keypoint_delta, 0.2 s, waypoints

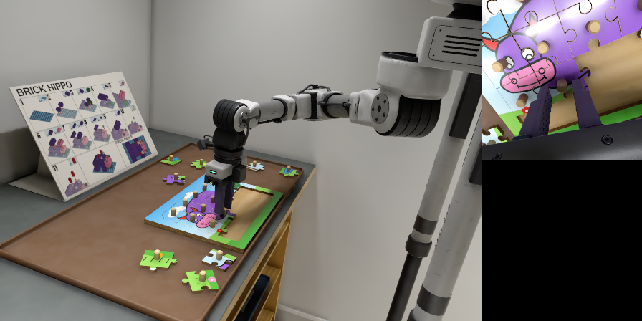R 2 433 835, 1 100 1, 51 -1 86, 27. Base. Camera 482, 4 35 94, 99 -10 0

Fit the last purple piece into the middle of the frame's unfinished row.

R492485512502500499498500501 B500500500
